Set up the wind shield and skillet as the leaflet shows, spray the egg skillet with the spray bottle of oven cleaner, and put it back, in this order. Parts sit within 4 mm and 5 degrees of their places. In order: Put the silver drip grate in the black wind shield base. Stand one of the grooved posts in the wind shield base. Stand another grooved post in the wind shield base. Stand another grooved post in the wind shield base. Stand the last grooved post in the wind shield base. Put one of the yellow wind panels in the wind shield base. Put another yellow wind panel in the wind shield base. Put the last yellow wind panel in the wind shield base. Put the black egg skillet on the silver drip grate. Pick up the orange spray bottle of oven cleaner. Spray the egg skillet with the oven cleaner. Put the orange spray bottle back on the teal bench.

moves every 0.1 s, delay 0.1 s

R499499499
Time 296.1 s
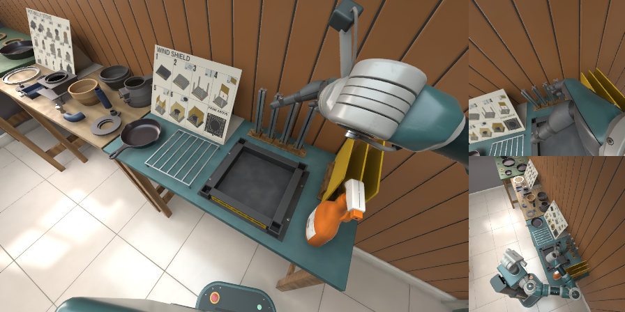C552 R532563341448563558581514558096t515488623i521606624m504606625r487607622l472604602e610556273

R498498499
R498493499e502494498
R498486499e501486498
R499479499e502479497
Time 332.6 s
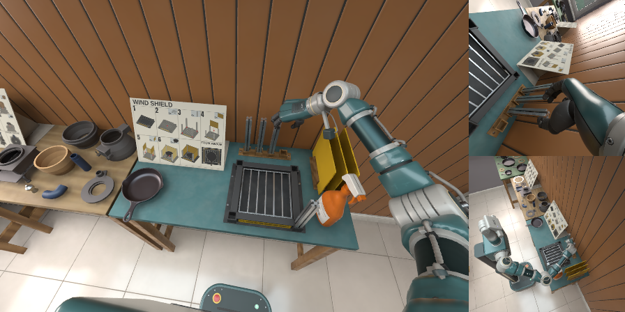C552 R546620384507591542401501514038t515521624i523573625m507573625r490540565l479539559e587588286

R493502537502500499500
R495505524
R498508511
R499507503
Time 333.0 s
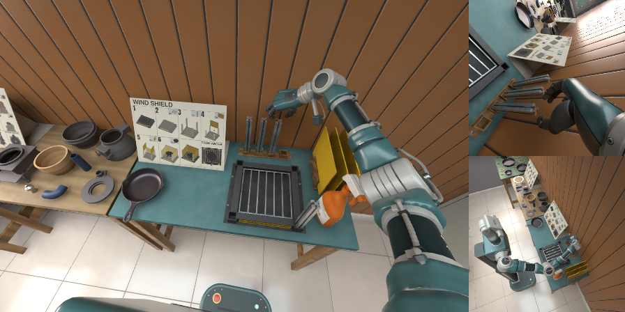C552 R544622396507590543401501514038t515521624i523573625m507573625r490540565l479539559e577584295

hold
R499501499
hold
hold
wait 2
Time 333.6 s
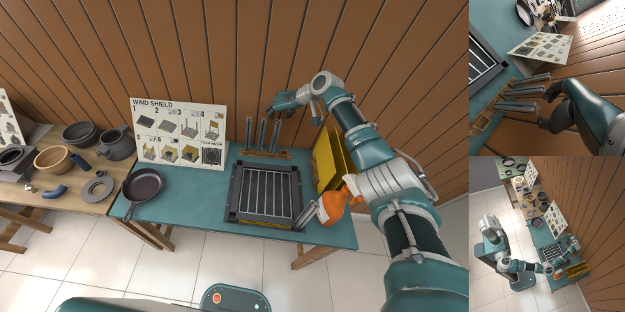C552 R544624396507590543401501514038t515521624i523573625m507573625r490540565l479539559e576585295

R499499498
hold
R499499498
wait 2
R499507498501500500500
R500515498
R501519498
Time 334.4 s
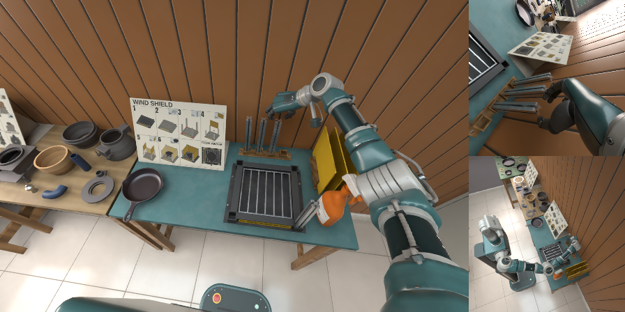C552 R544627396507590544401501514038t515521624i523573625m507573625r490540565l479539559e576586294

R499517498
R498510498
R498503499
hold
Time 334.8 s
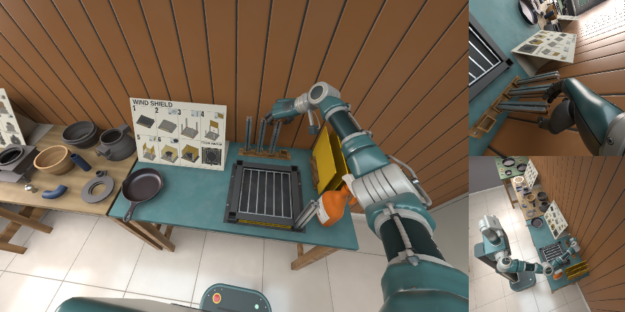C552 R545631396507589544401501514038t515521624i523573625m507573625r490540565l479539559e575588294

hold
Rt500502500i500497500m500497500
Rt500508500i500492500m500491500
Rt500511500i500488500m500488500
Rt500510500i500493500m500494500
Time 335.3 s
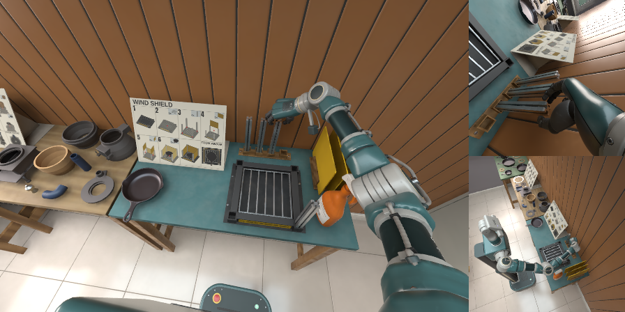C552 R545631396507589544401501514028t515525624i523568625m507568626r490540565l479539559e575588294

Rt500503501i500495500m500495500
Rt501504499i500497499m499496498
R499500498t502515495i499492497m499491496r500501498l500500498
Rt503526490i498488496m499488494r500500497l501500497
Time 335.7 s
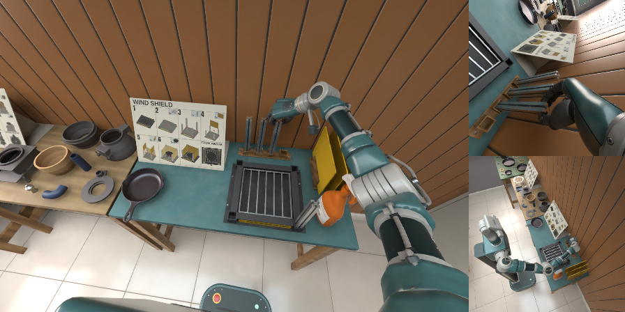C552 R545631396507589544401501514020t515528625i524563625m506563625r490540565l479539559e575588294

Rt503527489i498488495m500488494r500500497
Rt503528489i498486495m499486494r500500497l501501497
Rt503527490r500500497
Rm499486494r500500497l500500498
Rr500500497l500500498
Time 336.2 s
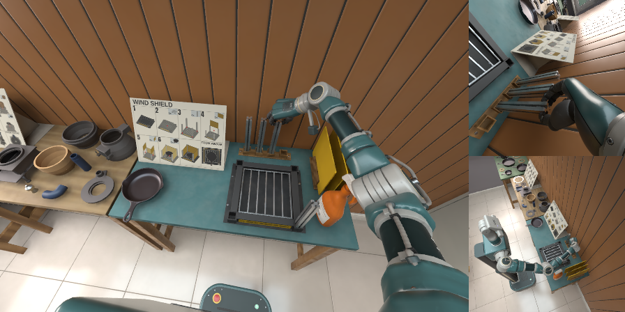C552 R545632396507589544401501514018t515530624i523563625m505562625r490540561l479540555e575588294

R499497499
R499485499r500501498l500501498e504491503
R497470497
R492460488
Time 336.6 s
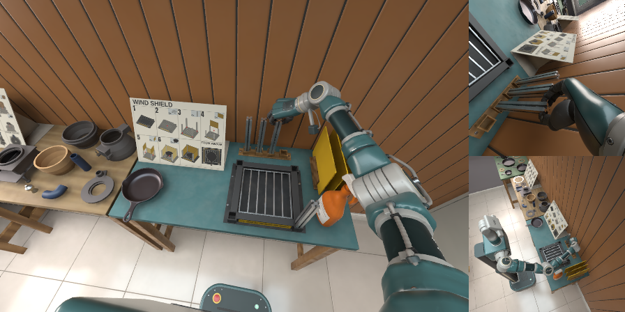C552 R545628396507589544401501514018t515530624i523563625m506562625r490540558l479540553e578585294

R486461477r499501499l500501499
R479474464
R473490454
R470500449t502527489r500501499
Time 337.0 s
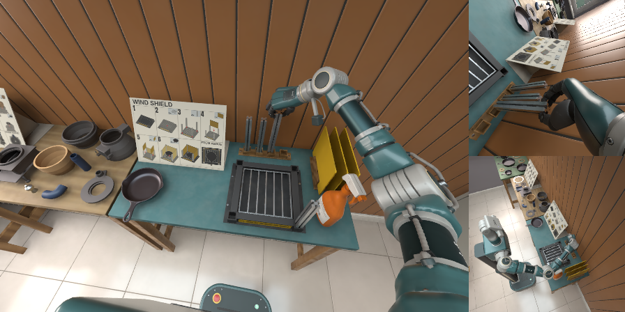C552 R538615385508589544401501514018t515530624i523563625m506562625r490541557l478541551e587587287

R469500449
R469500450
R469499450e512507483
R469499449e510507484
